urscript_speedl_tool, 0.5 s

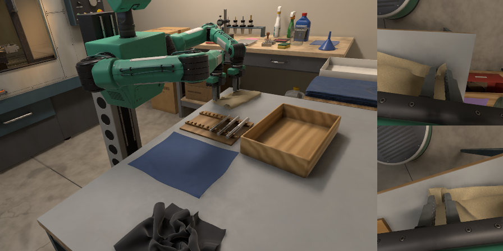R 115 490 1195, 0 100 -1, 67 1 74, 17. L 239 491 1317, 1 100 -1, 68 0 73, 17. Base. Camera 514, -3 48 88, 100 6 0

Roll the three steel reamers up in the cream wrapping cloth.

speedl(in_tool([0.029, 0.000, -0.013, 0.00, 0.00, 0.00]), a=5) # right
rq_move(217) # right
speedl(in_tool([0.031, -0.001, -0.012, 0.00, 0.00, 0.00]), a=5) # left
rq_move(217) # left
set_base([0.000, 0.000, 0.000])
